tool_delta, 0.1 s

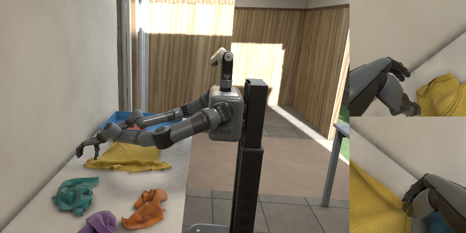R -367 778 1901, -18 98 1, -98 -18 10, 0, tips 17 44 121, 24 57 124, 6 57 124, -13 52 121. L -461 733 1551, -21 98 1, 97 21 -9, 67, tips 17 -5 124, 27 -88 125, 6 -89 125, -16 -89 121. Base. Camera 1605, 1 30 95, 100 -3 0

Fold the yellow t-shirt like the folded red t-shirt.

R499500500500500500501t504526486i498481491m500490495r500500500 L498537497495500500509t500505500i500496500m500496500r500496500 B500500500
